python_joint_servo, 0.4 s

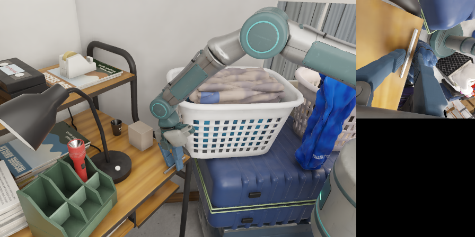R joints -12 70 72 -2 52 -77, 618 118 15, -24 -8 -97, -97 0 24, 25. Torso joints 261. Camera 207 742 685, 48 -70 -53, -80 -59 6
arm.servo_j([-0.212, 1.222, 1.254, -0.038, 0.913, -1.344])
arm.gripper.move(0.025)
torso.move(0.261)

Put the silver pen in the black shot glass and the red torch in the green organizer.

arm.servo_j([-0.342, 1.218, 1.280, -0.363, 0.899, -0.984])
arm.gripper.move(0.028)
